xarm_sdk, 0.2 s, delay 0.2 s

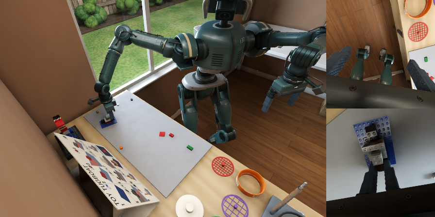R 35 -656 48, 0 1 -100, -98 -21 0, 15. L 475 23 310, 0 0 -100, 0 -100 0, 110. Base. Camera 851 -540 797, -71 18 -68, 28 96 -4
right.set_servo_cartesian([34.5, -656.0, 47.7, -179.9, 0.4, -77.8])
right.set_gripper_position(113)
left.set_servo_cartesian([475.0, 22.9, 310.2, 179.8, 0.0, 0.0])
left.set_gripper_position(850)
base.move(0.0, 0.0, 0.0)

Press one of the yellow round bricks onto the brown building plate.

right.set_servo_cartesian([34.5, -656.1, 45.6, -179.9, 0.4, -77.8])
right.set_gripper_position(189)
left.set_servo_cartesian([475.1, 20.7, 310.4, 180.0, 0.0, 0.0])
base.move(0.0, -0.1, 0.0)
